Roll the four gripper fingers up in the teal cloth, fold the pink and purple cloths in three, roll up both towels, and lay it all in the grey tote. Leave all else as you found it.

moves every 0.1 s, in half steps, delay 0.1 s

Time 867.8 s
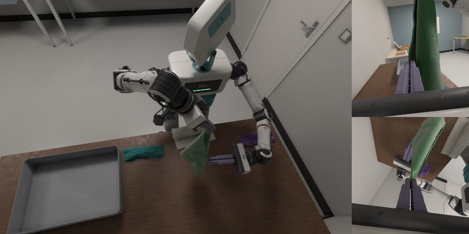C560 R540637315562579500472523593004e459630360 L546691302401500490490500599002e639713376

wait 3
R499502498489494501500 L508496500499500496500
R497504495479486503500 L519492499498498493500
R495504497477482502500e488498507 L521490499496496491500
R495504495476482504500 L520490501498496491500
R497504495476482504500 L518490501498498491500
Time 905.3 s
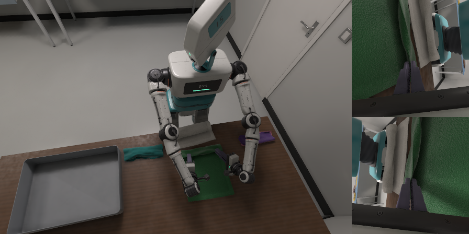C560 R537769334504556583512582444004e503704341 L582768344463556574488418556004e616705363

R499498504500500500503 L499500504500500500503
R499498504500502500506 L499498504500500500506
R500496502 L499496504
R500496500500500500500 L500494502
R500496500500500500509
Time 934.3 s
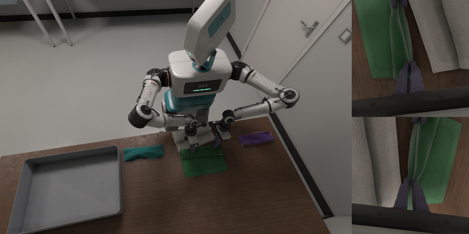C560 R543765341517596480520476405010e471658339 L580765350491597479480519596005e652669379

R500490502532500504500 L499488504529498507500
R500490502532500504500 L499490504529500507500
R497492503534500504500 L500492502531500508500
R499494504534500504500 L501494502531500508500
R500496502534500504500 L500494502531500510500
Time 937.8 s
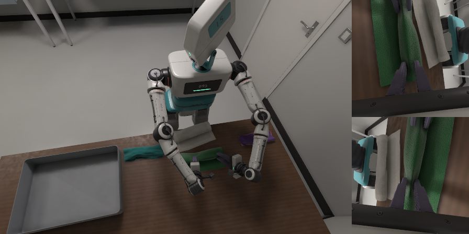C560 R545765327512569571514570430019e496695337 L583765334461570560485431571021e625694363

R500494498498500500500 L500494498498500501500
R501494494494500499500e489482495 L503492495496500501500
R500492492492500498500e485476494 L506492491492500498500
R499490489490500498500 L507490489488500497500
R497490487486500497500 L506490491486500497500
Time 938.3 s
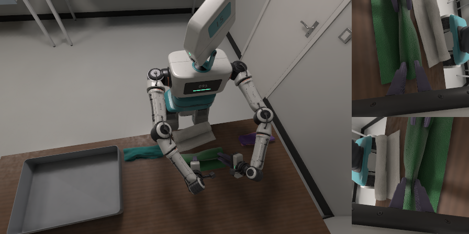C560 R545763325513573567515565426021e492691336 L584763332462574555484436575021e629691364

R497488489484500498505 L504488493486500497505
R492482492482498498500 L501484494483502496500
R485478492480496499509 L497478495481502493509
R482474491473496501500 L494476499478504488500
R482474491468496502504e447436505 L494476499474504487504e527446515
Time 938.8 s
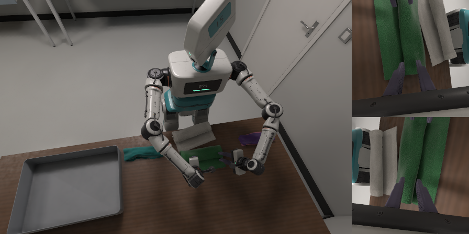C560 R543758323512585552518549415030e480679335 L584758331469585542482451585030e638682367

R483478494469498500500e452438509 L496480501472504487500
R487486495469498500503 L497488503472502487503
R490494498469498500500 L497496505472502487500
R495500505469498500503 L496500507472502489503
R495504513469498500500 L497502514472502489500
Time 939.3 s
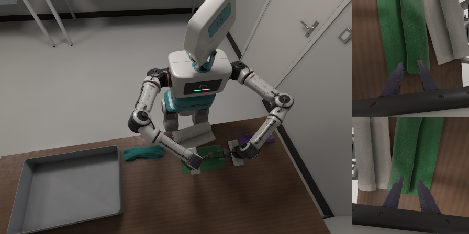C560 R539755322511597524519521404040e469665338 L583755332481596518480478596040e645670373

R495504519469498498503 L497504520472500489503
R496506526469500498500 L496506524471500491500
R494508532468500498503 L495508528469502490503e512466519
R492512539468500498500 L494512532469500490500
R492512539470500497500e494482509 L492512533471500491500
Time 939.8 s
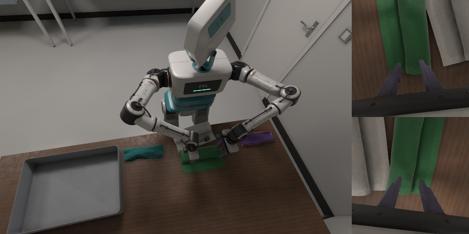C560 R538757330512599493520491402046e464655342 L582757338491599489480509598046e649662378

R498508524482500498500e494500500 L495508521483500494500
R500504508e500504498 L499502506494500499500
hold
R500500500
R501500502 L499502504
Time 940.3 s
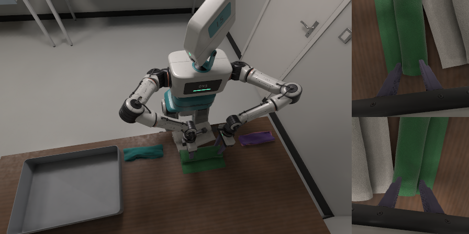C560 R538758333513598485520483404046e463655342 L581758341493598481480517596046e649660379

R511508515 L497508514496500499500
R522514528500500500503 L495516528490500498504
R525518531 L495520530488500497500
R522520526500500498504 L494520525490500498506
R514522518 L496522517494500499500
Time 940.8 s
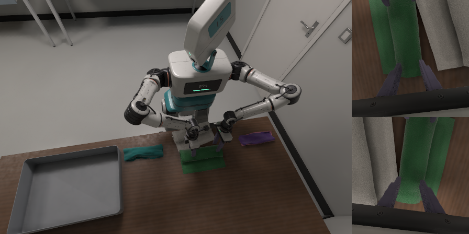C560 R542762339514598485520483403050e470657340 L580762347495596474480525595047e648661378

R510522511 L498524510496500499503
R505526505 L499528504
R502530500 L500530502498500500500e492516490
R500528498e514512495 L500528498e494514492
R499522496498500500497e511508497 L500522498
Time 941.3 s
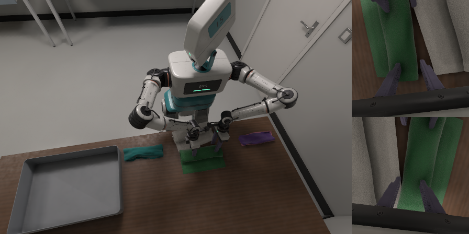C560 R544770340514598486520483403050e474661338 L579770348496596471480527594051e646666375

R500512498
R500506500500500500492 L500506502500500500493
R498502500498500501500 L500504502500500500500
R499502498492500500486 L501504502498500500491
R500504498486500499500 L501504502494500499500
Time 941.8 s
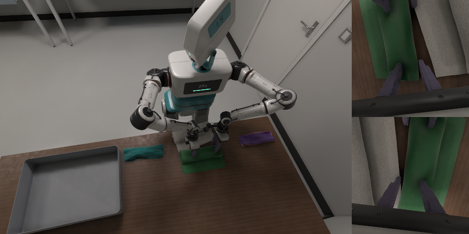C560 R544771340514597482520479404038e475661338 L579771348496595469480529594035e646667374

R500504500483500496490 L500504502492500498494
R498504500481500495500 L502504500490500498500
R498504500480500497494 L500504500488500497493
R500504500478500497500 L500502500484500496500
R500502500476500496493 L502502500479500495493
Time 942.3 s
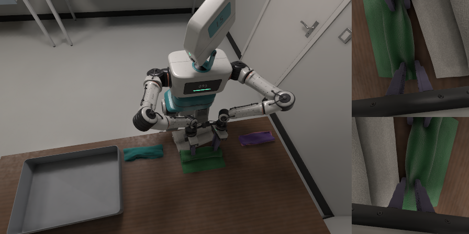C560 R544771340518591464519461410023e478665337 L579771348498591458481541590024e645670373

R498502500477500494500 L502502500477500494500
R499502498477500494491 L500502500476500496491
R500500500480500497500 L500500498476500496500
R500500500482500498495 L502500500481500495494e485536488
R500500498486500497495 L500502498486500497494e495538495
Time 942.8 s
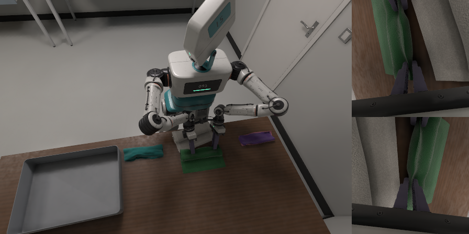C560 R544771340522581446517443420009e484671335 L579770348502580440484560579009e640679369

R500500498490500498495 L500504500490500498500
Le502520500
hold
hold
hold
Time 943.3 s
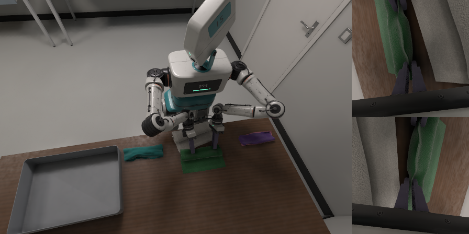C560 R544771340523579443516439422008e486673335 L579770348503577436485563576008e640683369

hold
R499494498510500502500 L502496499514500503500
R499486498521500505500 L502488499525500506500
R500482500528500505500e462444511 L502484499531500508500
R500482500528498505500 L502484499532500506500
R500482498526498504500 L500484498529500507500
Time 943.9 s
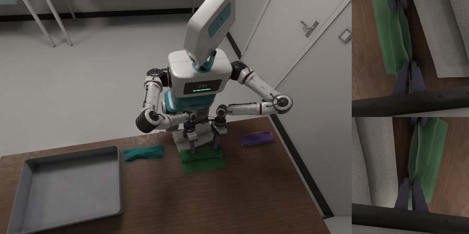C560 R544767339520589458518455413008e478663337 L580767347499588453482546587008e647673374

R500484498528500503500 L500484498529500509500
R500486500528500503500 L500486498529500507500
R500488498528500505500 L500486498529500507500
R500488498528502505500 L500486498529500509500
R500486498530502503500 L500488498529500509500
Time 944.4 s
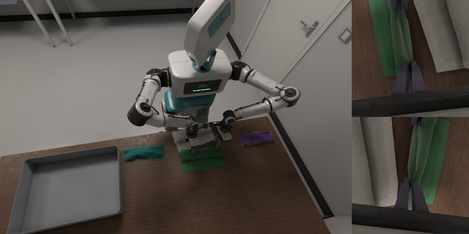C560 R544763339517597482519479404008e471656340 L580763347491597478480520596007e651666379

R500488498530500503500 L500490498529500507500e501494502
R499490496530498503500 L499490496529500507500e497500497
R501492496530498503500 L501492494527500509500e497512495
R501494496530500503500 L503494497527500509500e498518493
R501496494530500503500 L501496494527502509500
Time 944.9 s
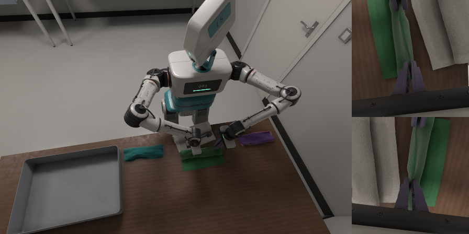C560 R544760337514599509520507402008e468661339 L580760345484599504479493598007e651667379

R500498492528498503500 L502498492527502509500
R501498490528500503500 L503498488527500509500
R501498488530500503500 L503496486527498509500
R503498486528500503500e525528492 L503496486527498509500
R504498484526502502500 L502498484527498509500
